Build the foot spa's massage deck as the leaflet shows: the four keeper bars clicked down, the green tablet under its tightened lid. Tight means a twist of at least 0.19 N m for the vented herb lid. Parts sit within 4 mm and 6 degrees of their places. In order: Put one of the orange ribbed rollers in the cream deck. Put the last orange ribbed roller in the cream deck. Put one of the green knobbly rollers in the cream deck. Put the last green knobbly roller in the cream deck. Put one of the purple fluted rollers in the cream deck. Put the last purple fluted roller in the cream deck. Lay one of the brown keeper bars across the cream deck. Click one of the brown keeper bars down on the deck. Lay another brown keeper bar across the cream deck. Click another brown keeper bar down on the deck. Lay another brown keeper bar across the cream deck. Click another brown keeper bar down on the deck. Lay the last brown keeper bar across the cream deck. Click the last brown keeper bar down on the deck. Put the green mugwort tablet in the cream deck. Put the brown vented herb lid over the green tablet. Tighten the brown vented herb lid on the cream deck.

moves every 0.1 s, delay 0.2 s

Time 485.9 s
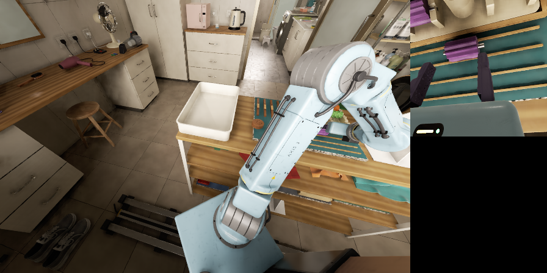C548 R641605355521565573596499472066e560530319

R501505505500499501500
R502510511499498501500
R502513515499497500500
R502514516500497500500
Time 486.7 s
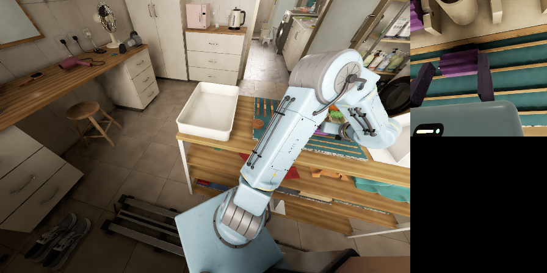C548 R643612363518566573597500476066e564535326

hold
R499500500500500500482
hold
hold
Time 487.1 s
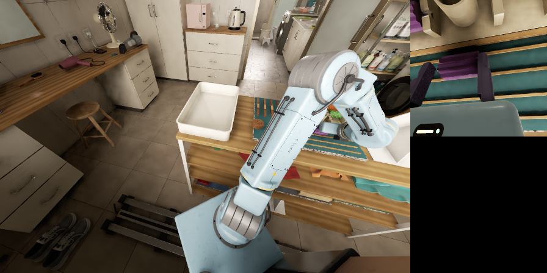C548 R643612363518566573597500476063e564535326

hold
hold
hold
R500491500500500500490
R502481501
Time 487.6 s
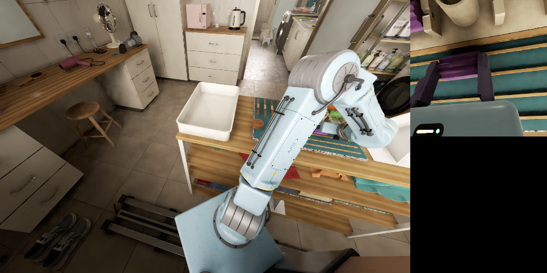C548 R643612363518566573597500476055e564535326

R509472504
R519469509501500500500
R529475513502501500500
R537485518502501499500
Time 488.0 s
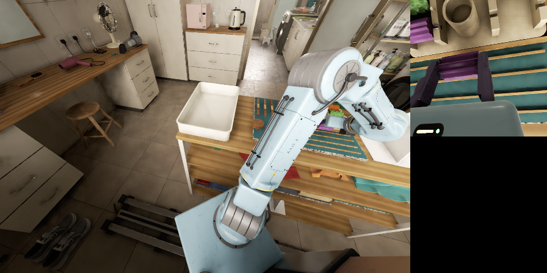C548 R648600366518565574597501476055e563534325

R540495520502501499500
R539500518
R533506515502500499500e526526514
R525510512e521523511
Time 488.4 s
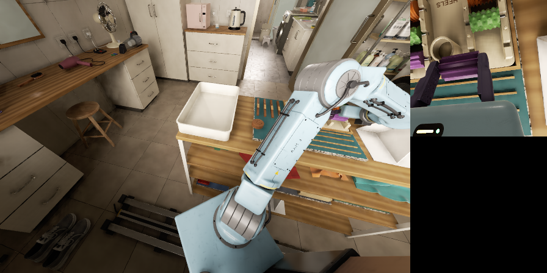C548 R665598374519564575597501475055e575543330

R515511508
R507510503
R502506501
hold
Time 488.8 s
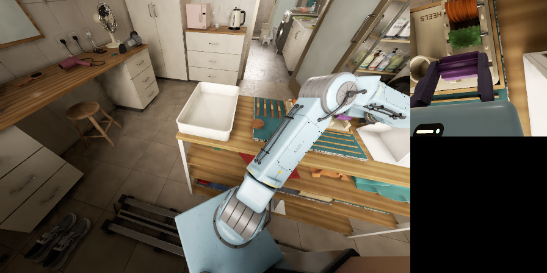C548 R671602377519563575597500475055e581550334

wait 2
R500501500500501500500
R500503499
R500505499
R500506499
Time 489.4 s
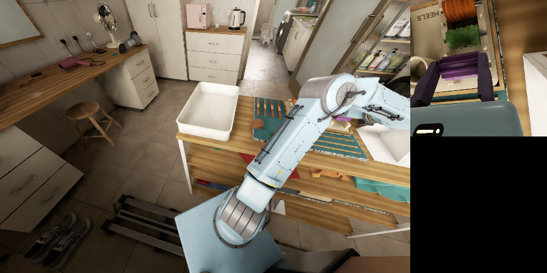C548 R671603377520563575597500474055e581550334

R500506500
R500505500
R500505500
R500505500
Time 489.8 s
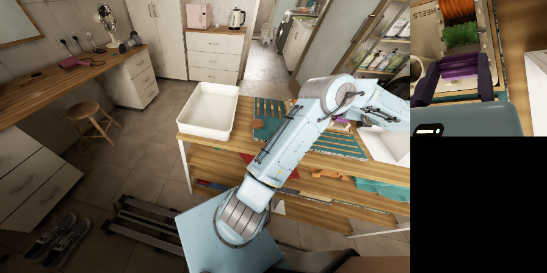C548 R671605376520563575597500474055e582551334

R500506500
R500506500
R500505500
R500503500
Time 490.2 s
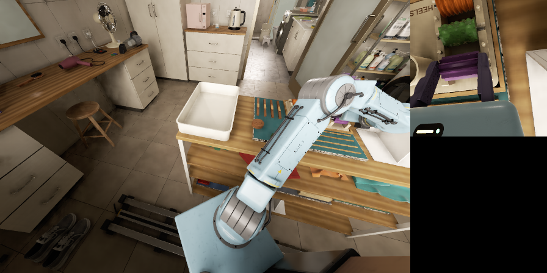C548 R671608376520563575597500474055e582552335

R500501500500500500511
hold
hold
hold
